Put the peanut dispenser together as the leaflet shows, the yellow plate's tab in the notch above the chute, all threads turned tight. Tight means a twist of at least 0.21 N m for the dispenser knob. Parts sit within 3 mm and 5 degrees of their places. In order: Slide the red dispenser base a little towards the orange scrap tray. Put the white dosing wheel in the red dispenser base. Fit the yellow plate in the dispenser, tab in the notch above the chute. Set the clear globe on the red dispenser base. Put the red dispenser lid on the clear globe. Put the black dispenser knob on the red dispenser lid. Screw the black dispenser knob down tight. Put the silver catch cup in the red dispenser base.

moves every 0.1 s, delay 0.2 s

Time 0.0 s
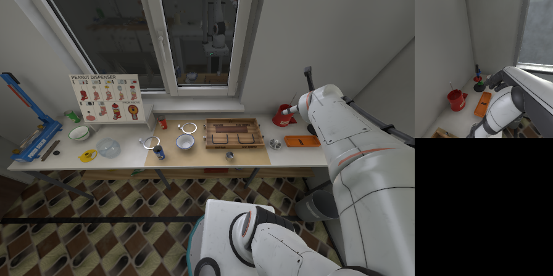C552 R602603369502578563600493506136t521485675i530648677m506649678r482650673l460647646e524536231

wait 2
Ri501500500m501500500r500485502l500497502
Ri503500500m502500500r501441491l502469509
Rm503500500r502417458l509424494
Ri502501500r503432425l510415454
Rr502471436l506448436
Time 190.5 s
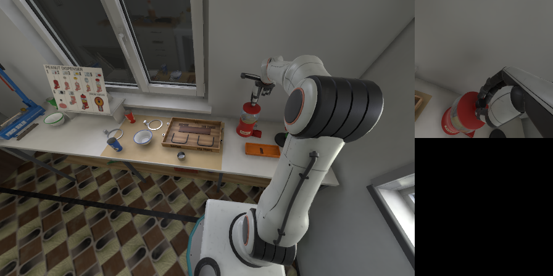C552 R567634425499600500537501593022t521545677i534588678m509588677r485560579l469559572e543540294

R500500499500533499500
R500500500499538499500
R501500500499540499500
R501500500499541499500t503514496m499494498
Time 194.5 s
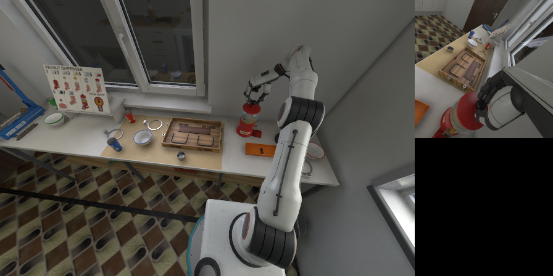C552 R566634425500600500402500522026t522541676i534590678m509587678r486557594l469556585e563573326

R500499498500528500500t501508498i499496499m500496498r500500496l501501496
R500499498501534500500t502509498i499495499r500500496l501501497
R500499498501538500500t503510497m500495498r500501496l501501497
R500499498501538499500t503512497i499494498m500494498r500501496l500501497
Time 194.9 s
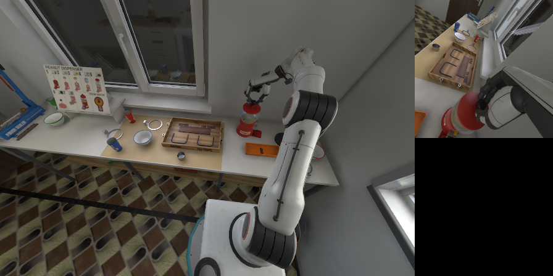C552 R566634425500600499411500546023t520543676i533588678m509587677r486557589l470557580e561563318

R500499498501538499500t503513497i499493498r500501496l500500497
R500499498502536499500r500501496l500501497
R500499498502530499500r499501496l500501497
R500499498501526499500r499501497l500501497
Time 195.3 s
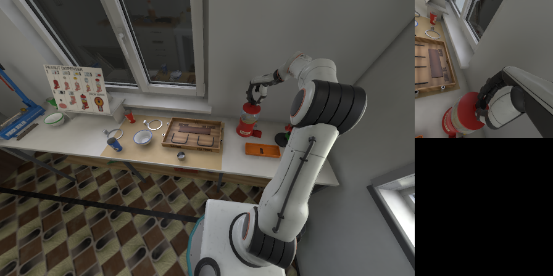C552 R566634425499600498450501587022t521544676i533588678m509587677r486558584l470558576e554548304

R500499498500525499500
R500499498500524498500t502512497i499492498r500502499
R500499498500523498500
R500499498500523499500
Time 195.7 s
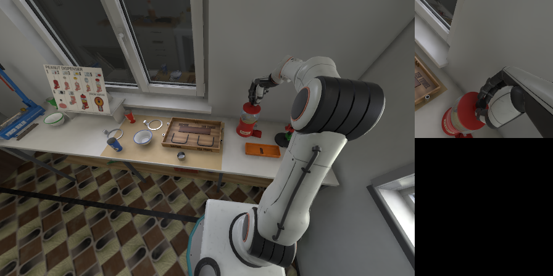C552 R567634425498600499490501600022t521544676i534588678m509587677r486559580l469559573e548542297

R500500498500523499500
R500500498500523499500
R500500498500523499500
R500500498500523499500
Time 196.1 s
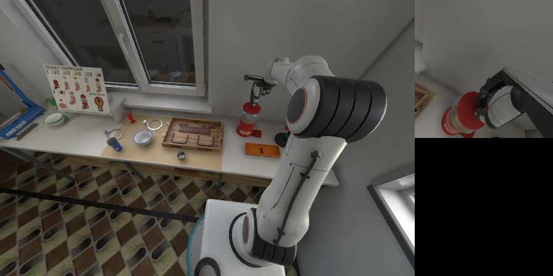C552 R567634425499600500521501598022t522544676i534588678m509587677r486560580l469559572e544540294

R500500498499524499500
R500500498499529499500
R500500498499535499500
R501500498499539499500
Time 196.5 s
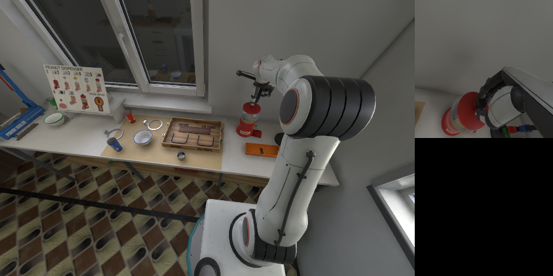C552 R567634425499600501557500582022t522544676i534588678m509587677r486560580l469559572e541541295

R501500499499541499500
R501499499499542499500t501508498i499495498m499496498
R501499498498538499500t500502500i500499500m500499500
R501500498498530500500t500500499i500501500m500501500
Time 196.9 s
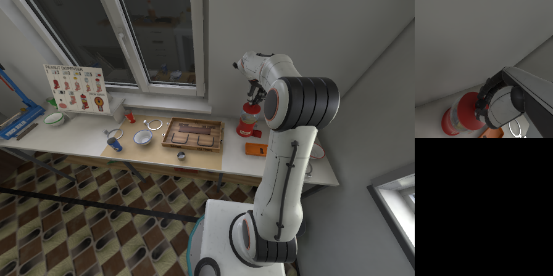C552 R567634425499600501592500539022t522544676i534588678m509586677r486560580l469559572e537546305

R500500498499514500500t500500499i500502500m501503500
R501500499499496500500t501499500i500503500m500503500
R501499499499480500500t501499500i500504500m500504500
R501499499500469500500t500495500i500506500m500507500r500499502l500499502
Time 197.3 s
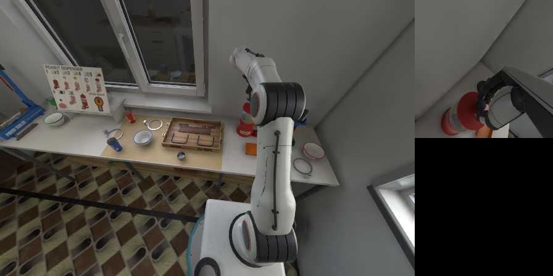C552 R567634425500600501600500498025t521542676i534589678m509587677r486560580l469559572e536555316

R500498498501462500500t500495500r500496505l501496504
R500498498501459500500t499497501m500504501r500498508l501498507
R500498499501459501500i499501500r500499506l501499505
R500499499501462501500t500501500r500500504l500500503
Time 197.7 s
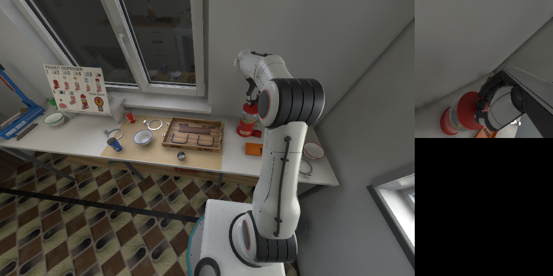C552 R567635425500600499592500538036t522537676i534595678m509594677r486558582l469557574e537547306

R500498499502467501500r500500503l500500502
R501497499502472501500r500500503l500500502
R501497499502475501500r500500503l501500502
R501498499501477501500r500500503l501500502
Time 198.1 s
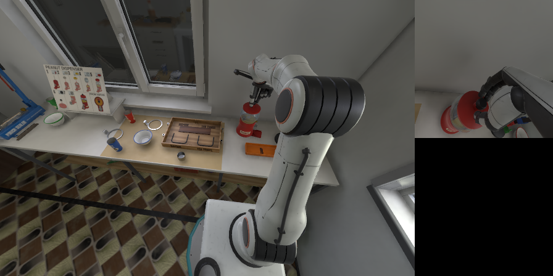C552 R566635425500600499557501582037t522537677i533596678m509596678r486557589l469556580e541541296

R501499499501478501500r500500503l501500503
R501498499501478501500
R501498499501478501500
R500498499501478501500
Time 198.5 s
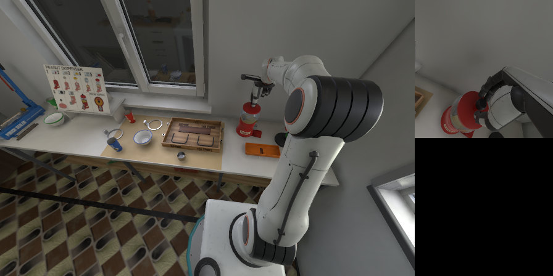C552 R567635425501600499524501597037t522537677i533596678m509596678r486557593l470556583e544541294

R500499499500476501500
R500499500500474501500
R500498500501474502500
R500499500501472502500
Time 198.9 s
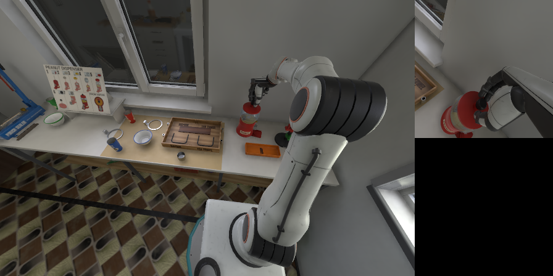C552 R567635425501600499490501599037t522537677i533596678m509596678r486557594l470556584e548542297

R500499499500467501500
R500499499500463501500t500502500i500497500m500497500
R500499500499461501500t500505500i500495500m500494500
R500499500499461501500i500495500
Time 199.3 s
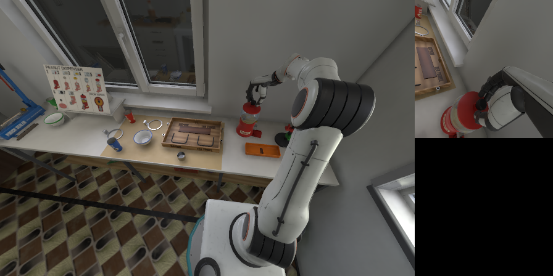C552 R566634425501600500454500589037t522537677i533596678m509596678r486557594l470556584e554547304

R500499499499464502500t500504500i500494500m500494500
R500499499499468502500t500504500i500495500m500494500
R499499499499475501500i500494500m500499500
R499500498498486500500t500503499i500498499m500497498r500500499
